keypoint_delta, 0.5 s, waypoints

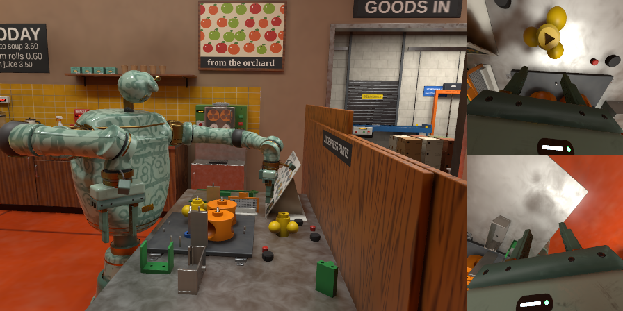R -262 318 745, -1 100 -1, -76 -1 -65, 54. L 154 402 1330, -1 100 1, -26 1 -97, 66. Base. Camera 1418, 0 17 99, 100 -2 0

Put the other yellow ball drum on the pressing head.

R500500500 L556519495503501498503501498 B500500500
